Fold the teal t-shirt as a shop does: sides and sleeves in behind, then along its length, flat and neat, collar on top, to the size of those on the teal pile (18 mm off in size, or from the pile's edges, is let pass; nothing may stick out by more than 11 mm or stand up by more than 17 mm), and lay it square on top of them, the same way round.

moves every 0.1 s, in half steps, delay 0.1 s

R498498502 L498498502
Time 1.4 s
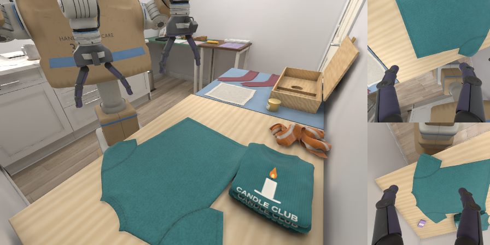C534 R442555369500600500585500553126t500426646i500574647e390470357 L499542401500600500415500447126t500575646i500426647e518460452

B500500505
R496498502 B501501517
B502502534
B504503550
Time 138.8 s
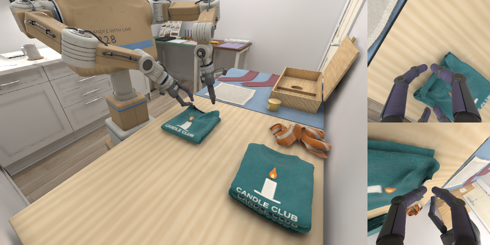C534 R509596434566572519523457587006t500490646i500512647e423524386 L535596438522597495511492401003t500510646i500491647e532505488

R486496461496506504500t500505500i500495500 L478492493497472512500t500495500i500505500e493492486
R488498463496506506500t500504500i500495500 L478494493495472510500t500497499i500504498e493488488
R488498465498506506500i500495500e498492496 L480496493495472510500t500489494i500517491e493494490
R490496469498506504500t500504498i500494497e495492490 L482496493497472510500t500493497i500510495
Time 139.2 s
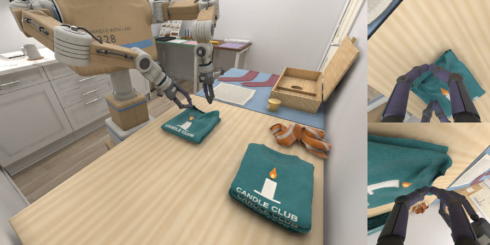C534 R507596426564575514528460587000t500494646i500508647e421521383 L531596436515599496531491405000t500507646i500494646e530503486

R492498471498504502500t500513493i500481490 L482498495497474512500t500497499i500506498
R492500471496504504500t500508497i500489495 L482500493497474510500
R491502475t500504499i500495498 L482500493497474510500i500505498e494502492
R491504477498504504500t500503499 L482502495497474510500e494500494
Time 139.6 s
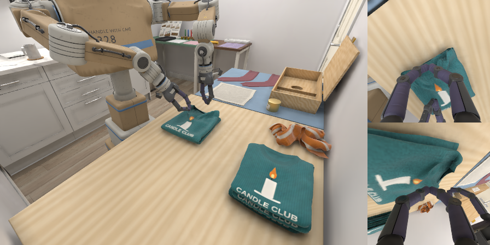C534 R505597420563577511531462587000t500495646i500507647e420521381 L528596435508600497549493413000t500507646i500494647e530504485

R491508475498504504500i500495498 L482504495495474510500t500497498e498502498
R493508476498504502500t500503498i500495498 L482506493495474510500i500505498
R493510478498504502500 L482508493497474510500
R493512480498504504500 L482510495497474510500t500497499
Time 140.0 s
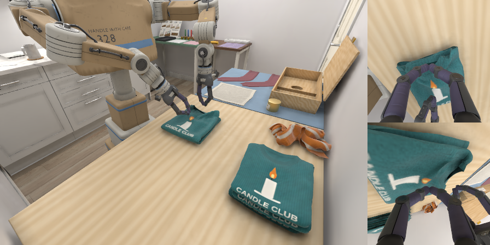C534 R504599414562578508534464587000t500495646i500507647e419521380 L525598433502600495565495424000t500507646i500494647e530506485

R495510480 L484508495497476510500i500504498
R495508482498502502500i500496498 L486508495498478508500
R495508486498502502500t500503499 L486506495498482506500t500497499
R495506490498502502500 L488506495498486506500
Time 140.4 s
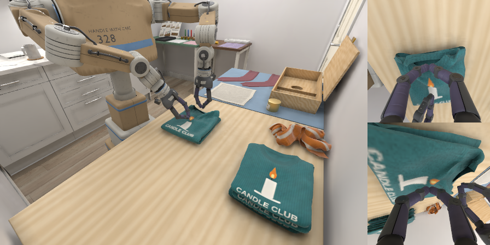C534 R504602410560580506537466587000t500495646i500508647e418521380 L522600432497600494577498436000t500507646i500494646e530509485

R496504494498502500500 L490504497498488504500
R498502494498502500500t500502498 L492502498498490504500t500498498
R498502496 L494500500
L496500500500496502500
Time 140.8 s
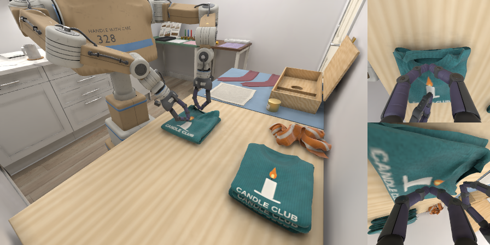C534 R504603409560580504538467587000t500494645i500507646e418522380 L521601431494600492581500442000t500508645i500494646e530510486

R496498500 L496498500500498500500
hold
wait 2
R498500502 L498500502
R498504502 L496504502
